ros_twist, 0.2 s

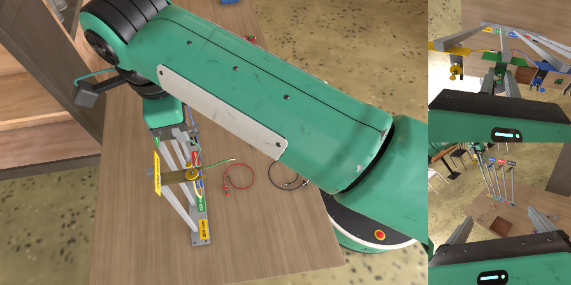R 572 -74 668, 21 83 -52, 97 -25 -1, 110. L 609 568 463, -4 -5 -100, 61 -79 1, 21. Camera 416 732 829, 30 -39 -87, -87 -49 -8

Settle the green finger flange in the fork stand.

right_twist: {linear: {x: 0.000, y: 0.000, z: 0.000}, angular: {x: 0.00, y: 0.00, z: 0.00}}
right_gripper: {position: 0.110}
left_twist: {linear: {x: 0.001, y: -0.004, z: -0.002}, angular: {x: 0.04, y: 0.01, z: 0.00}}
left_gripper: {position: 0.027}
